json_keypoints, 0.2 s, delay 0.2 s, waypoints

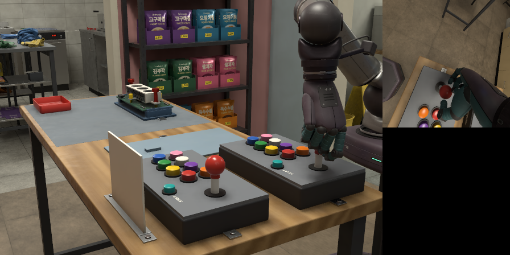R 502 262 89, -8 -49 -87, 14 85 -50, 28, tips 16 17 106, 16 76 107, 6 44 75, -10 40 66, -21 39 60. Camera 1038 922 363, -36 -89 -28, -92 38 -1
{"arm": {"points": [511.0, 321.8, 192.7, 498.2, 242.1, 100.9, 504.9, 282.8, 76.9], "thumb": [16.0, 17.4, 106.4], "index": [16.1, 76.4, 107.3], "middle": [5.6, 43.8, 74.7], "ring": [-10.0, 40.0, 65.7], "little": [-21.4, 39.1, 59.6]}}

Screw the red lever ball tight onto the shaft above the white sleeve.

{"arm": {"points": [454.6, 301.9, 191.8, 519.9, 254.3, 99.9, 486.5, 278.7, 75.9], "thumb": [16.1, 17.4, 106.4], "index": [15.9, 76.3, 107.2], "middle": [5.4, 43.8, 75.6], "ring": [-10.1, 40.1, 64.3], "little": [-20.9, 39.1, 59.1]}}
